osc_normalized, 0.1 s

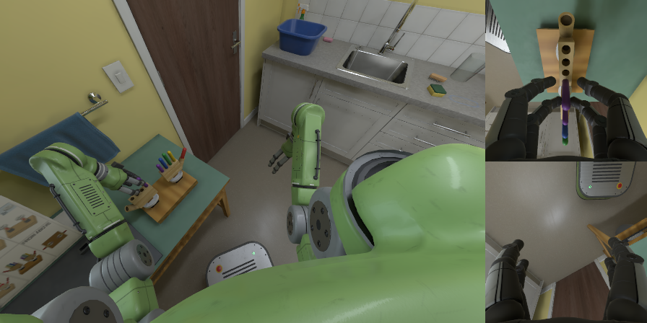R 381 -342 218, 0 0 -100, 0 100 0, 126, tips 18 -74 147, 18 74 147, -18 74 147, -18 -74 147. L 503 268 226, 16 -20 -97, 82 57 2, 32, tips 19 24 147, 18 -24 147, -18 -13 147, -18 13 147. Base. Camera 98 -25 805, 51 -20 -84, -36 -93 0

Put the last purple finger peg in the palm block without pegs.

[0.000, 0.000, 0.000, 0.000, 0.000, 0.000, -1.00, 0.000, 0.000, 0.000, 0.000, 0.000, 0.000, 0.000, 0.000, 0.000, 0.000, 0.000, 0.000, 0.001, 0.001, -0.036, 0.000, 0.000, 0.000, 0.49, 0.000, 0.000, 0.000, 0.000, 0.000, 0.000, 0.000, 0.000, 0.000, 0.000, 0.000, 0.000, 0.000, 0.000, 0.000]
